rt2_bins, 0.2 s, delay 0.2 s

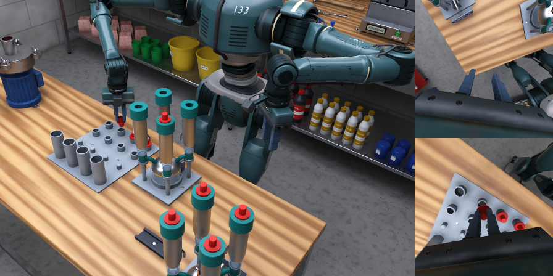R 314 -307 80, 1 0 -100, -69 73 0, 14. L 357 322 306, 0 0 -100, -62 -79 0, 38. Base. Camera 1140 658 949, -65 -45 -61, -59 81 4

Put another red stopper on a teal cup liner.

0 117 148 155 128 128 128 255 128 128 128 128 128 128 167 128 128 128
